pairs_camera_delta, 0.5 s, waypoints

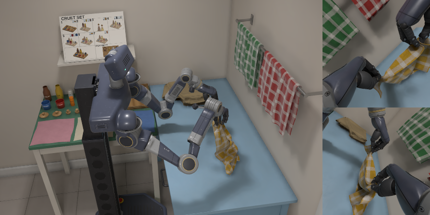R 304 81 1787, 16 78 61, 34 -62 71, 0, tips 18 40 124, 22 52 126, 6 51 126, -13 47 122, -28 49 109. L 294 -16 1928, 22 82 54, -97 12 21, 0, tips 13 -46 122, 21 -48 125, 2 -51 126, -13 -47 121, -28 -49 110. Base. Camera 2117, -4 -82 -57

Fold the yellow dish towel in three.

R: position x=-17 y=+17 z=+13 rotation rx=-0.6 ry=-1.1 rz=-0.1 thumb thumb_x=+3 thumb_y=+36 thumb_z=-20 index index_x=-4 index_y=-22 index_z=-11 middle middle_x=-2 middle_y=-11 middle_z=-7 ring ring_x=+0 ring_y=+0 ring_z=+0 little little_x=+0 little_y=+1 little_z=+0 | L: position x=-20 y=+17 z=+13 rotation rx=+0.3 ry=+2.0 rz=+2.8 thumb thumb_x=+7 thumb_y=-29 thumb_z=-17 index index_x=-2 index_y=+18 index_z=-9 middle middle_x=+3 middle_y=+12 middle_z=-6 ring ring_x=+0 ring_y=+0 ring_z=+0 little little_x=+0 little_y=-1 little_z=+0 | base forward=+0 left=+0 turn_left=+0.0
